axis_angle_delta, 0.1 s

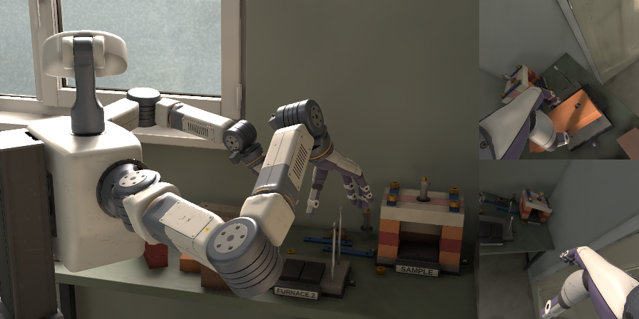R 419 -381 373, 0 0 -100, 100 0 0, 96, tips 15 -12 123, 21 106 124, 4 106 125, -13 107 122, -28 104 102. L 567 38 190, 0 2 -100, -67 74 1, 48, tips 15 -16 124, 23 -78 125, 6 -78 125, -10 -43 56, -22 -41 51. Base. Camera -459 -1431 896, 50 81 -30, 85 -53 0

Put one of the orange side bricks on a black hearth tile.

right position: 0.1 0.0 0.0; thumb: 0.0 0.0 0.0
left position: 0.0 0.0 -4.0; rotation: -0.95 -0.06 -0.30 0.1; gripper: 3.3; thumb: 0.3 -4.1 -1.4; index: -0.2 2.2 -0.5; middle: 0.0 2.2 -0.7; ring: 0.0 0.0 0.0; little: 0.0 0.0 0.0
base: 0.0 0.0 0.0
